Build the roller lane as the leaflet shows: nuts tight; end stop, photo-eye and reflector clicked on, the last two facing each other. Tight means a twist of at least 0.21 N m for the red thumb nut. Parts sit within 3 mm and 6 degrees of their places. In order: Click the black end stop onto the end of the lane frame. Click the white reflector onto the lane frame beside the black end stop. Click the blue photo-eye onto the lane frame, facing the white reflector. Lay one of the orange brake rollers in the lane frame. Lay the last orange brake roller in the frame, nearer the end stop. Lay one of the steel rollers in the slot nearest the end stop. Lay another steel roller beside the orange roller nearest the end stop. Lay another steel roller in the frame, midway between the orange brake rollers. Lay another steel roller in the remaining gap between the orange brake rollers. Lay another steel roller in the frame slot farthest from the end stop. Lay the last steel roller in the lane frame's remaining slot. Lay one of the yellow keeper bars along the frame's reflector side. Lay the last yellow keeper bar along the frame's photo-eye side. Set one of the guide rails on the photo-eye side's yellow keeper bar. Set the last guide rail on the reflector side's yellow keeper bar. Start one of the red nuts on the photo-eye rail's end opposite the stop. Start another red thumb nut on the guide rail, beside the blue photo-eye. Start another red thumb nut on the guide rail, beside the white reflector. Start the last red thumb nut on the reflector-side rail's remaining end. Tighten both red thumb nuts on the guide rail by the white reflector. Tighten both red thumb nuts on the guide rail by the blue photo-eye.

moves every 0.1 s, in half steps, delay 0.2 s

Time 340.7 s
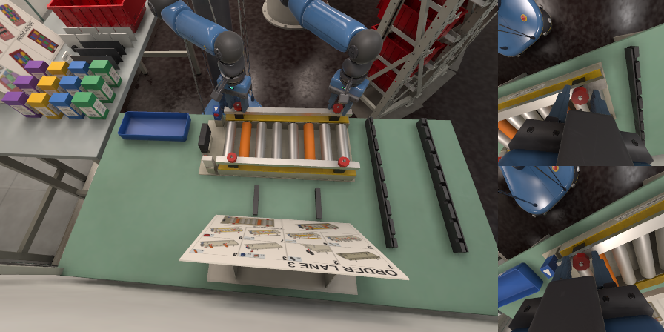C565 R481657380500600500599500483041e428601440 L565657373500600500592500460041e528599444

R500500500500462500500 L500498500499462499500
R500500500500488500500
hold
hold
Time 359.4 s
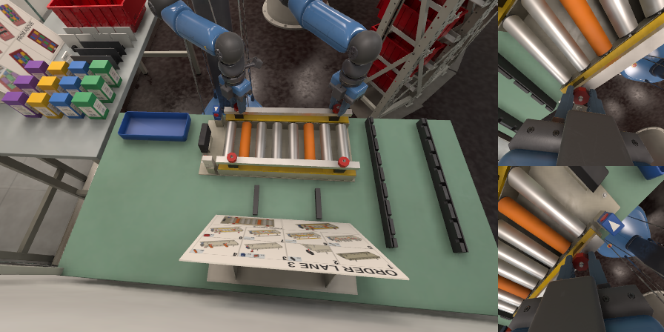C565 R481658380500600500441500581029e428601440 L565657373500600500458500591029e528599444

R500500500500542500500 L501500501500570500500
R500500500500524500500 L501500501500554500500
L501500501500540500500
R500500500500508500500 L501500501500524500500
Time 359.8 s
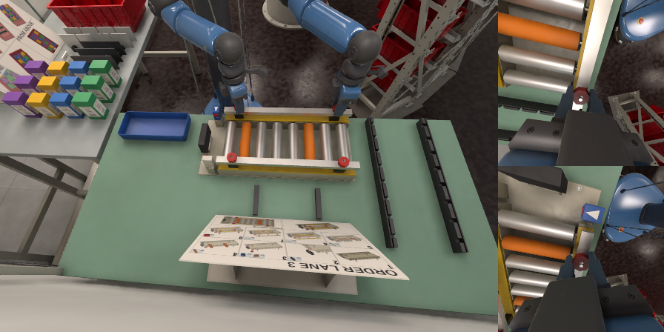C565 R481658380500600500471500596029e428601440 L565657373500600500515500599029e528599444

L500500500500512500500
hold
hold
hold
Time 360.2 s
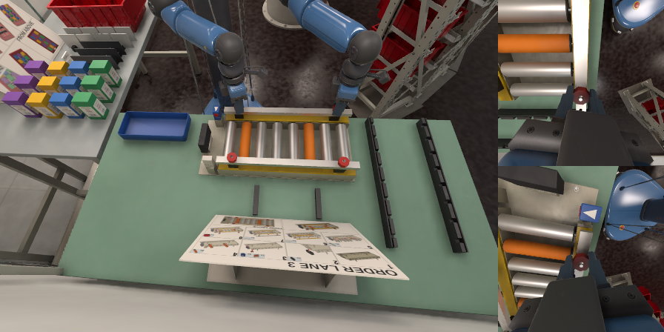C565 R481658380500600500472500596029e428601440 L565657373500600500527500596029e528599444

R500500500500520500500 L501500501500520500500
R500500500500534500500 L501500501500534500500
R500500500500540500500 L500500500500540500500
R500500500500538500500 L500500500500540500500
R500500500500524500500 L500500500500526500500
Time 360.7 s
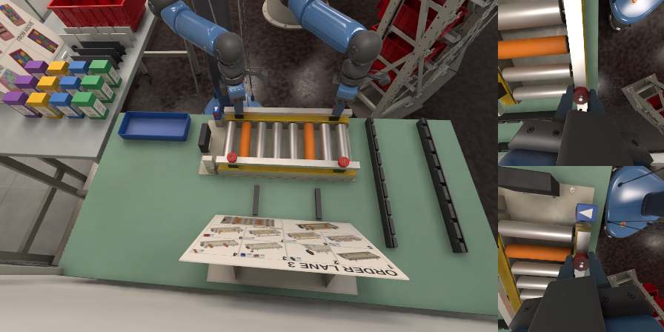C565 R481658380500600500486500599030e428601440 L565657373500600500540500592030e528599444

R500500500500512500500
hold
hold
hold
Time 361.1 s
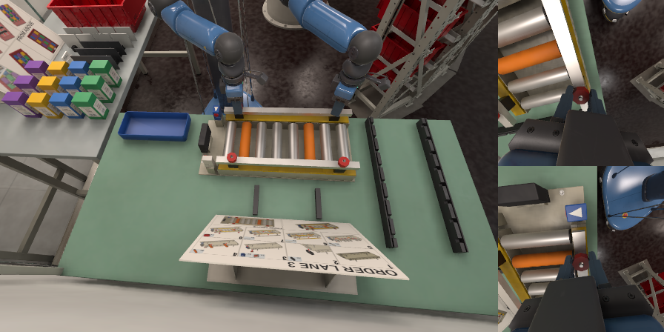C565 R481658380500600500499500600030e428601440 L565657373500600500552500586031e528599444

hold
L499502501
hold
hold
R500500500500502500514 L499502501500502500515
R500500500500500500500 L499502501500500500514
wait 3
L500498500
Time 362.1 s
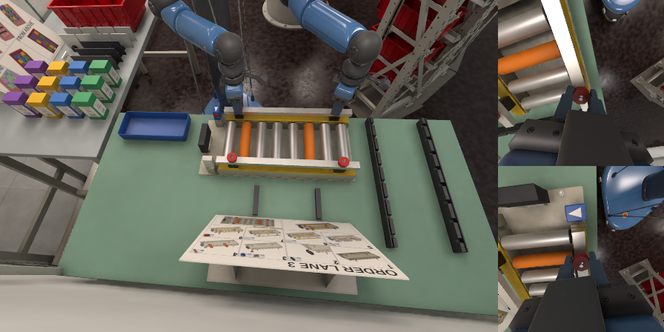C565 R481658380500600500499500600030e428601440 L565658373500600500552500585043e528599444

hold
hold
hold
R499478501 L500480500
R500454500500500500536 L500456500500500500536
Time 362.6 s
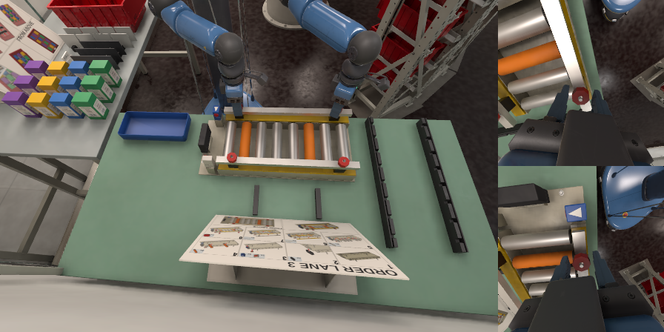C565 R481658380500600500499500600044e428601440 L565658373500600500552500585045e528599444

R503432497 L502430496
R507416493 L505414490
R519418479 L512418475
R531432466 L520434460
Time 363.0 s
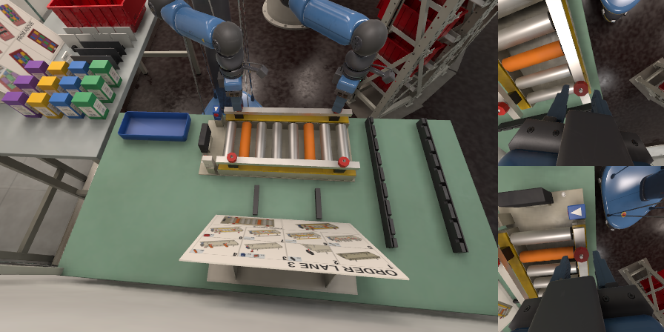C565 R482646380500600500499500600044e430599438 L565646373500600500552500585045e529598442

R528452466 L521454461
R519470477 L514470474
R509486489 L506484489
L500492497
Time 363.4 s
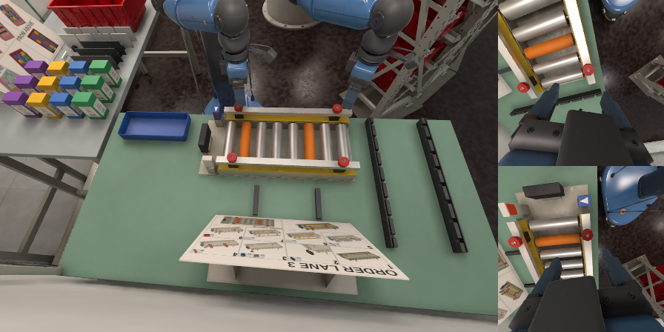C565 R487633373500600500499500600080e436593431 L569633366500600500552500585081e533592434

hold
hold
hold
hold
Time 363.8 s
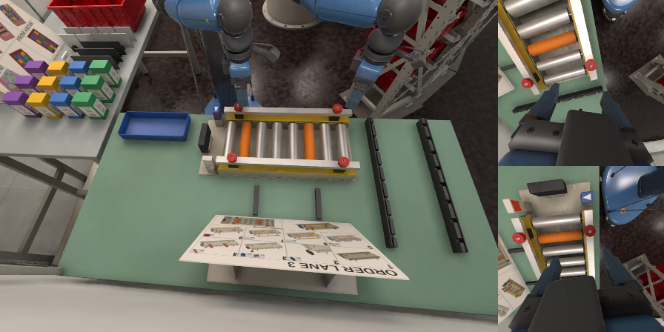C565 R488632373500600500499500600080e436593431 L569631365500600500552500585081e533591434

hold
hold
hold
hold
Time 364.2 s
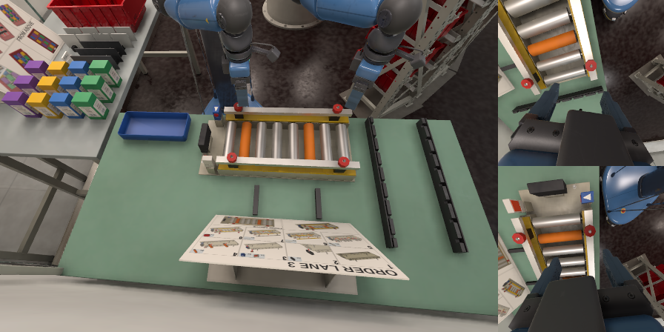C565 R488632372500600500499500600080e436593431 L569632364500600500552500585081e533591434

hold
hold
hold
hold
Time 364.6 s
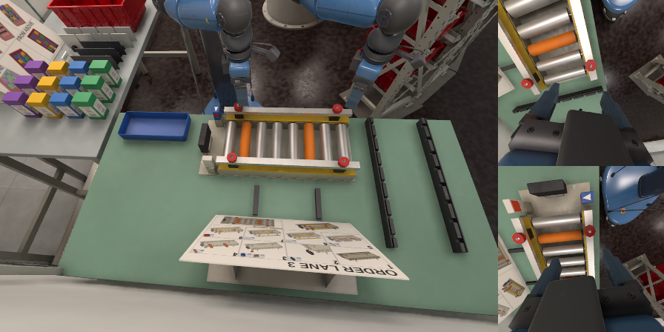C565 R488632373500600500499500600080e436593431 L569632365500600500552500585081e533591434

hold
hold
hold
hold
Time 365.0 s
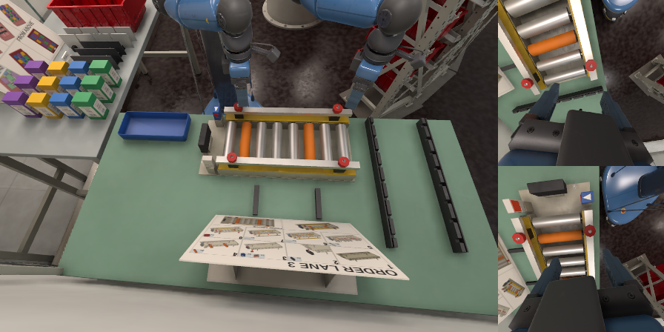C565 R488632373500600500499500600080e436593431 L569632364500600500552500585081e533591434

done
